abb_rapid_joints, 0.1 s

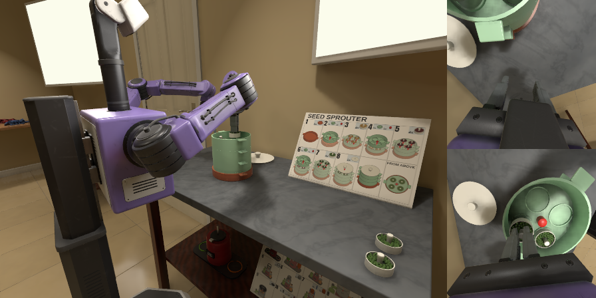R joints 115 1 78 59 -25 -115 -23, 540 43 202, 0 -1 -100, -88 -48 0, 11. L joints 131 44 57 98 -30 -102 -42, 509 215 172, 0 0 -100, -89 47 0, 53. Torso joints 644. Base. Camera -106 -715 396, 58 76 -28, 79 -61 -4
T_ROB_R: MoveAbsJ [115.0,0.6,78.3,59.2,-25.2,-114.9,-23.4], vmax, fine, tool0;
T_ROB_R: g_MoveTo 11.5;
T_ROB_L: MoveAbsJ [131.2,43.9,57.1,97.8,-30.2,-102.3,-41.8], vmax, fine, tool0;
T_ROB_L: g_MoveTo 53.5;
Set_torso [644.4];
Set_base [0.0,0.0,0.0];

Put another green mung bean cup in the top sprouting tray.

T_ROB_R: MoveAbsJ [112.9,1.5,78.9,61.3,-28.3,-112.9,-23.3], vmax, fine, tool0;
T_ROB_R: g_MoveTo 0.0;
T_ROB_L: MoveAbsJ [131.2,43.9,57.1,97.8,-30.2,-102.3,-41.7], vmax, fine, tool0;
